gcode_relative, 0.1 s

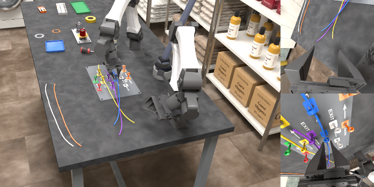R 250 16 34, -18 32 -93, -98 5 21, 20. L 199 367 113, 58 -31 -75, -81 -32 -49, 75. Camera 593 1332 940, -27 -76 -59, -95 30 6

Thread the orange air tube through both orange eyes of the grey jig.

T1 G91 G1 X0.1 Y0.1 Z0.3
